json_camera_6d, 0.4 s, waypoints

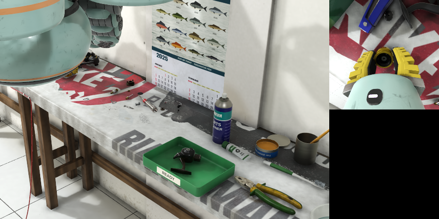R -394 -158 1959, -7 74 66, 97 -10 21, 34. Camera 1512, 2 -89 -46
{"arm": {"position": [-0.394, -0.158, 1.959], "rotation": [-0.224, -0.662, 0.716, 0.972, -0.096, 0.215], "gripper": 0.034}}

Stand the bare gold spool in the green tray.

{"arm": {"position": [-0.393, -0.204, 1.935], "rotation": [-0.224, -0.663, 0.715, 0.972, -0.096, 0.215], "gripper": 0.029}}
